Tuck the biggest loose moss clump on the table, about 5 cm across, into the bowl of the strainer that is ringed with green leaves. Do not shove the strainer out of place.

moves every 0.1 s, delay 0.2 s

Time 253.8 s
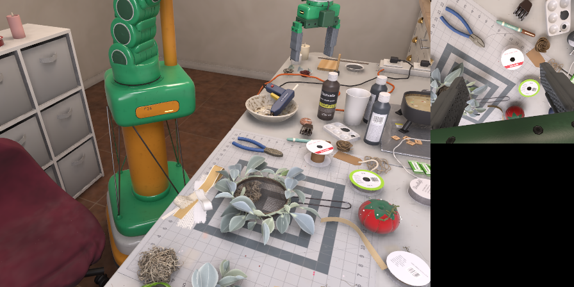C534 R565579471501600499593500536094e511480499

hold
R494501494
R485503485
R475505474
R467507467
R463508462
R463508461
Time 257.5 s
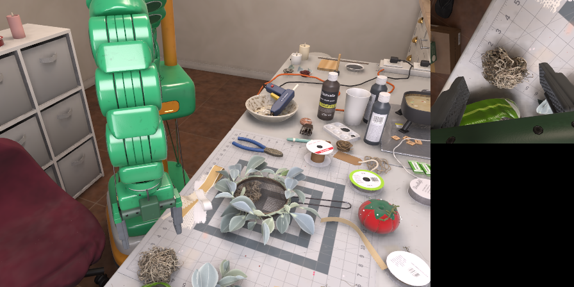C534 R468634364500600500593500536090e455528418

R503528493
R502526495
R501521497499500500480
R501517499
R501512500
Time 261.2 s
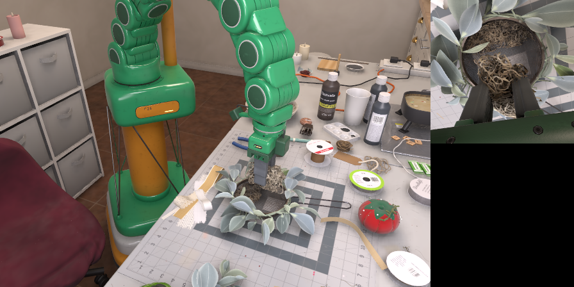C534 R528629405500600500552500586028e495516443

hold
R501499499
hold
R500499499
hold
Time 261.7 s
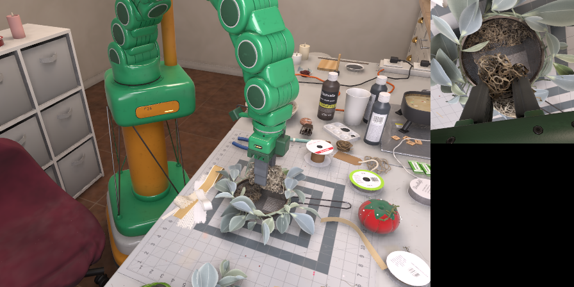C534 R528629404501600500552499586028e495516443

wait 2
R500510501
R500521501
R500529501500500501500
R500531501
R500529501
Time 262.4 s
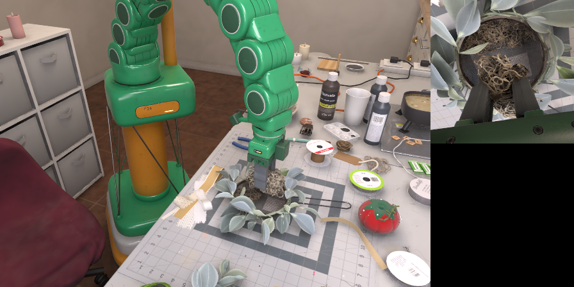C534 R528633404501600500552499586028e496519441

R500524500
R500518500499500500500
R500512500
R500506500
hold
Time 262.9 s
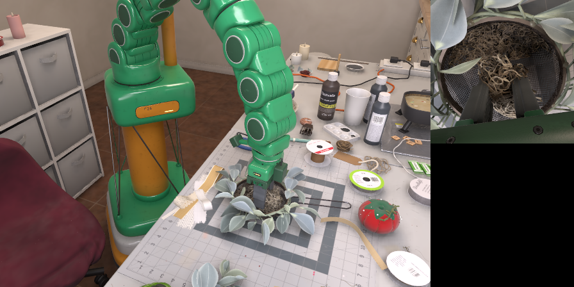C534 R529648404499600500552500586028e500530438

hold
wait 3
R499500501
hold
hold
hold
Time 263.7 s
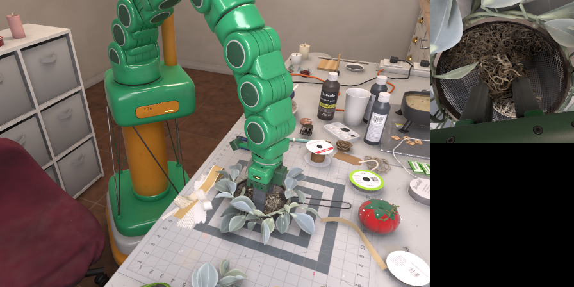C534 R528649405500600500552500586028e500530438

R500499500500500500520
hold
hold
hold
R500495501500500500506
R500485501
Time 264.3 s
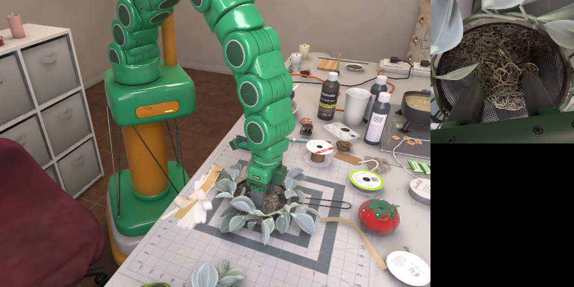C534 R528649405500600500552501586048e500530438

R500472500e490481505
R499461500
R498454501
R496451502
R494455504500500500540
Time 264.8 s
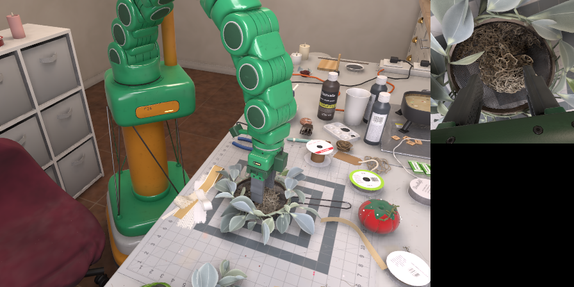C534 R528635405500600499552501586054e496518442

R494466504
R495478503
R497490501
hold
R500500500
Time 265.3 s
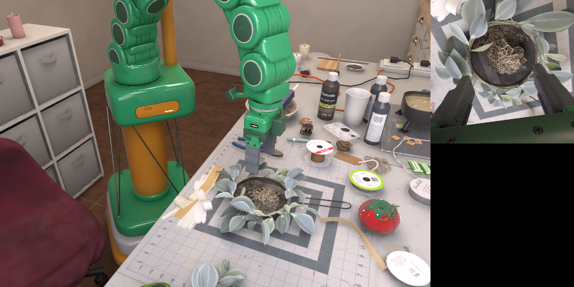C534 R525617407500600499552501586085e491507447

hold
hold
hold
hold
hold
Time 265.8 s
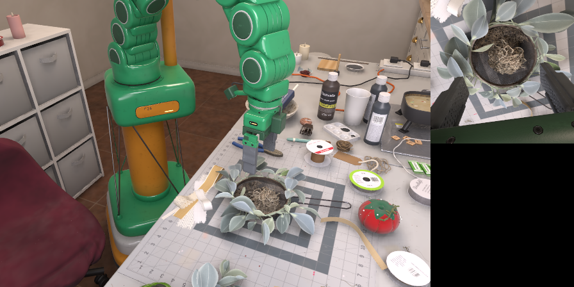C534 R525617407500600499552501586094e491507447

hold
hold
hold
hold
hold
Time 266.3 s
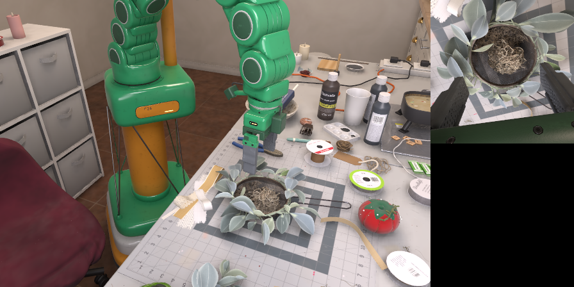C534 R525617407500600499552501586094e491507447

done
